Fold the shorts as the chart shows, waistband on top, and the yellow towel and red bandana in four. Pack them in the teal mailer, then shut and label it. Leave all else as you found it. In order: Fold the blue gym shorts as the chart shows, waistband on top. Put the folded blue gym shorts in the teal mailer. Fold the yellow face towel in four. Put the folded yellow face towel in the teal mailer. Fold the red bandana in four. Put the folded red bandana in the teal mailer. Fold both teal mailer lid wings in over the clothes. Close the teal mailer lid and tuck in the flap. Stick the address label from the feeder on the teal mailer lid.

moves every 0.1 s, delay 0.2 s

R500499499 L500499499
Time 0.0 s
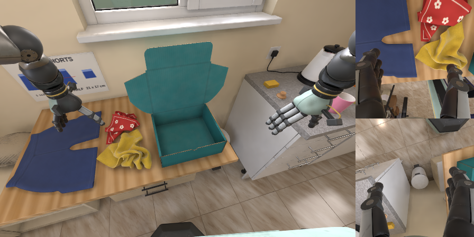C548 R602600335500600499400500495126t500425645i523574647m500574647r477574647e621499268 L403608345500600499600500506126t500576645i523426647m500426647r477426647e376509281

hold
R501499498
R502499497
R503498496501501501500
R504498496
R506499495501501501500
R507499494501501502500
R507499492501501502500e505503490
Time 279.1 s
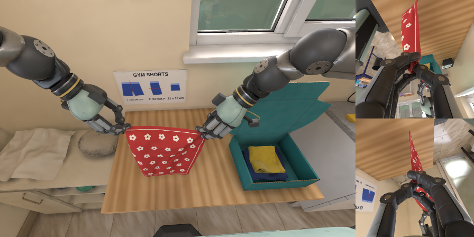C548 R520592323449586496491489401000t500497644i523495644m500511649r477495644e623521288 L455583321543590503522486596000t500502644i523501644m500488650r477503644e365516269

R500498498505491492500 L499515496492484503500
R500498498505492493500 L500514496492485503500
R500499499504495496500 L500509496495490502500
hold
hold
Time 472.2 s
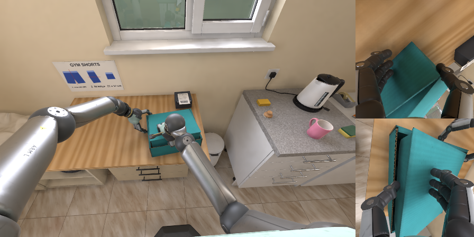C548 R484656362479590539458456580058t500462646i523539647m500537647r477536646e542631268 L451675401550583524542453578087t500553645i523448647m500448647r477448647e414573314

hold
hold
R501501499498500499500t500501499i500498499m500502500r500503500
R502500498496500498500i500497499m500501500r500502500
R502500497495500498500t500498499i500500499m500505500r500505500
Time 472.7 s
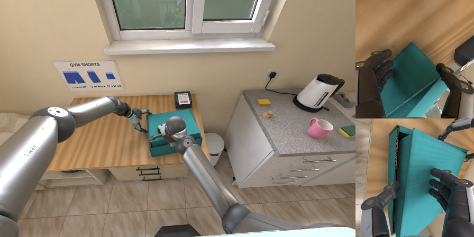C548 R484656362479589540459455579058t500462645i523539647m500538647r477536646e544632266 L451675401550583524542453578087t500553645i523448647m500448647r477448647e414573314

R502500497495499497500t500500499i500497500m500502500r500502500
R502501496495499497500t500497500i500501500m500505500r500505500 Lt500499500
R503502495495500497500t500498500i500498500m500501500r500501500
R503504495496500497500t500494500i500501500m500503500r500504500
R502506495t500497500i500498500m500499500r500501500
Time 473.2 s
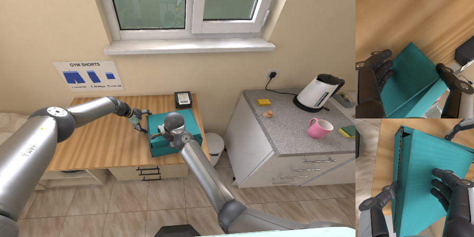C548 R485657360483593532457464583065t500459645i523543646m500542647r477541646e541630269 L451675401550583523542453578087t500553645i523448647m500448647r477448647e414573314

R502508495499500499500t500494500i500501500m500503500r500504500
R502509496t500494500i500503500m500505500r500505500
R502509497i500504500m500505500
R502509498m500505500 Lt500500499
R501509499i500503501m500502500
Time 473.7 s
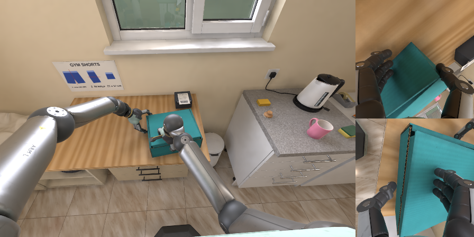C548 R485661358485595529456467584076t500453645i523546646m500546647r477546646e541630269 L451675401550583524542453578087t500553645i523448647m500448647r477448647e414573314

R501508499
R501506499m500499500 Lt500501500
R501505499i500499500
R501504499
R501503499
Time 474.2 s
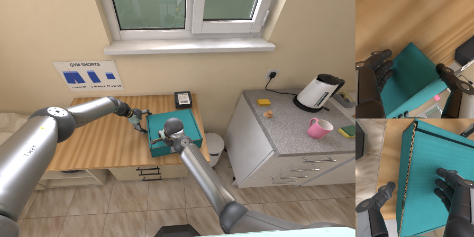C548 R485665358485594529456467584080t500451645i523550647m500549647r477548646e542631267 L452675401550583523542453578087t500553644i523448647m500448647r477448647e414573314

Rr500500501 Lt500500501
Ri500499500
hold
hold
R501499500 L499498501t500499500
R501498500 L498497502
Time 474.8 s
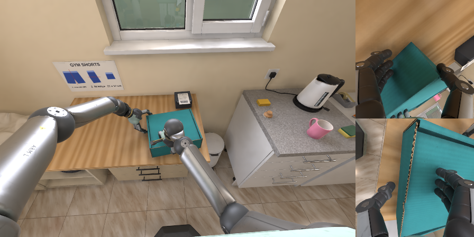C548 R485666358485594529456467584080t500451645i523549647m500548647r477549647e542631267 L451675401550583524542453578088t500554645i523448647m500448647r477448647e414573314

R500496500 L497496502
R500493500r500499500 L497494501
R501491499 L496488499499499500500
R501491498501500501500 L496482498498498500500
R502488498504499503500 L496475497498498501500
